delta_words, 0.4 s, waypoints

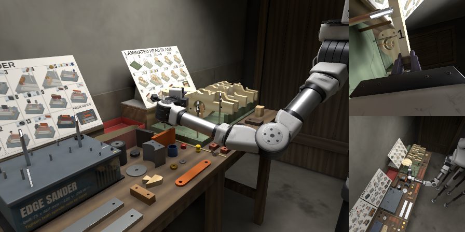R 36 260 1011, 34 0 94, 0 -100 0, 18. Base. Camera 1248, -1 33 94, 100 2 0

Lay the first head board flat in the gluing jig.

R down 11 away 1 tipaway 0 close 18 B500500500
